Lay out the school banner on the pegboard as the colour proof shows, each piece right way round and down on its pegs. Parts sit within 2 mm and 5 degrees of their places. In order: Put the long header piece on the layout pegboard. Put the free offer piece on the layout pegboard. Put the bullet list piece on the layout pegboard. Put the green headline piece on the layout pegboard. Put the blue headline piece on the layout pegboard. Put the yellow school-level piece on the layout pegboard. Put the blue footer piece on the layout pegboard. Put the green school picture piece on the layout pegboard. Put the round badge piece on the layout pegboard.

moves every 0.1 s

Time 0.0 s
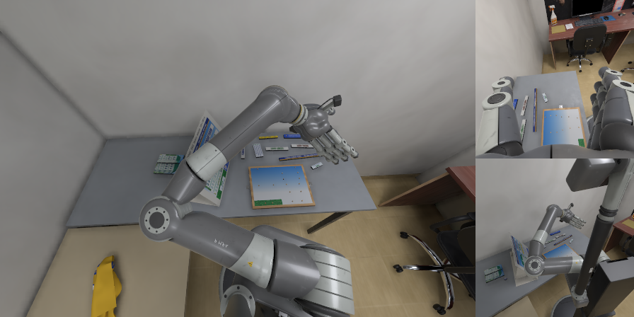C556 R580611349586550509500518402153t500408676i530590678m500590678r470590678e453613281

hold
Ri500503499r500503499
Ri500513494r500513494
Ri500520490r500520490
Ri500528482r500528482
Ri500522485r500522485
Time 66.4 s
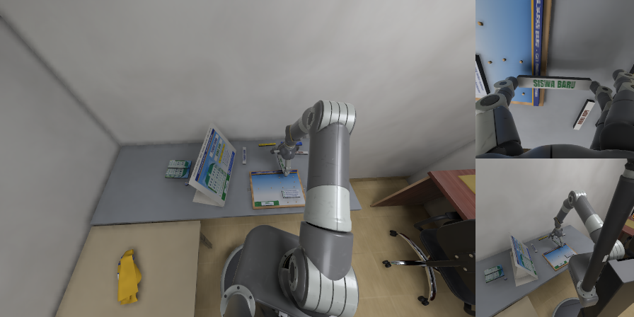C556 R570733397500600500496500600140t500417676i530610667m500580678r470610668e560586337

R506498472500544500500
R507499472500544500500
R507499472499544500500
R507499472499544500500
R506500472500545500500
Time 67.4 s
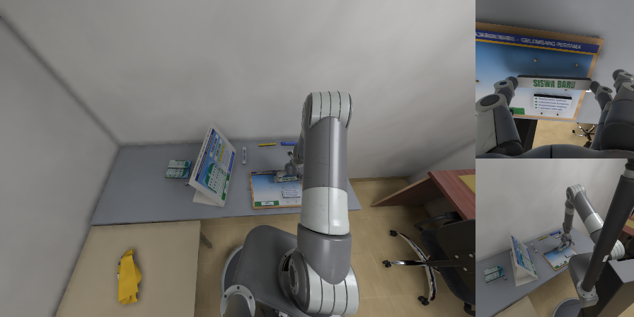C556 R576735370500600500600500509140t500417676i530610667m500580678r470610668e552577334

R500508497
R500504500500500500500
hold
R500501500
hold
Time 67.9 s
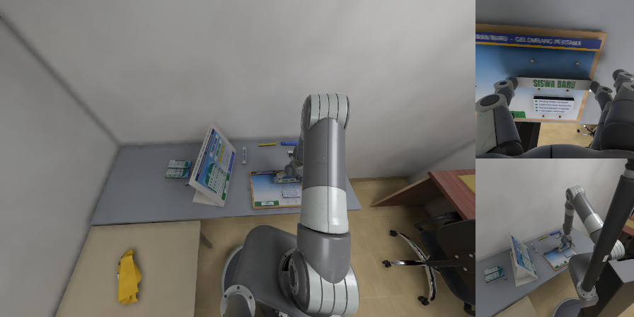C556 R576738369500600500600500506140t500417676i530610667m500580678r470610668e552579335

hold
R500499500500501500500
hold
R500500500
R500502500
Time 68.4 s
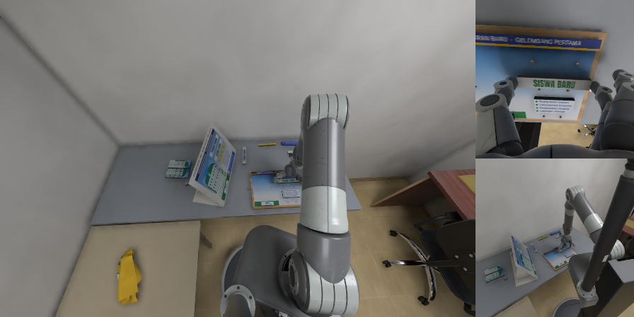C556 R576738369500600500600500505140t500417676i530610667m500580678r470610668e552579335

R500505500
R500506500
R500506500
R500506500
R500505500
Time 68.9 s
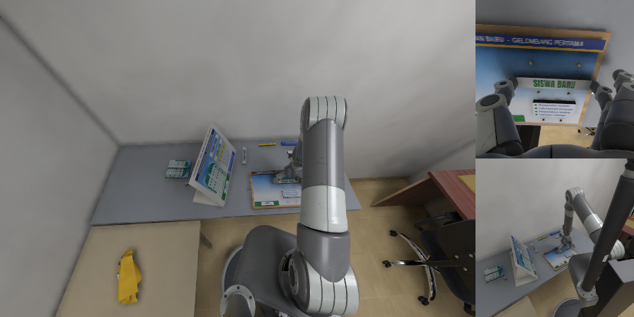C556 R576741369500600500600500505140t500417676i530610667m500580678r470610668e553582336

R500503500
hold
hold
Rt500502500m500496501
R500499500t500501500m500499500
Rt500499500m500501500
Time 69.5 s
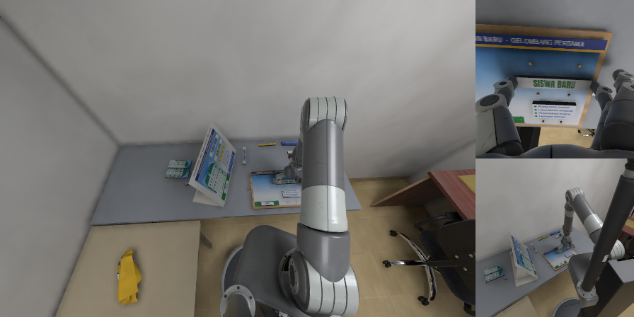C556 R576742369500600500600500505141t500416676i530610667m500580678r470610668e553582337

Rt500498500m500502500
Rt500496500m500503500
Rt500495500m500504500
Ri500507495m500505500r500507495
Rt500498500i500509494r500510493
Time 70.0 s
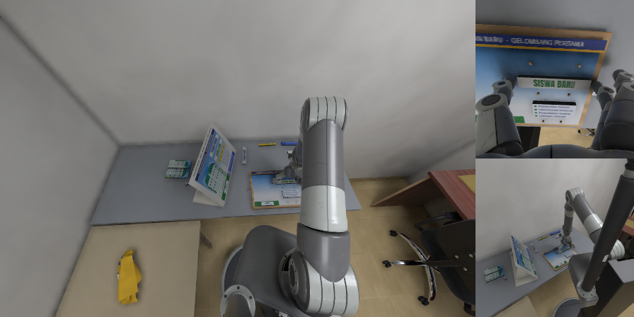C556 R576742369500600500600500505151t500411676i530611667m500585678r470611667e553582337

Ri500511492r500511492
R499499500t500501500m500499500r500508494
R497492502501498500500i500506495r500505496
R492485506503495500500t500501500r500503497
R481484516506487501500
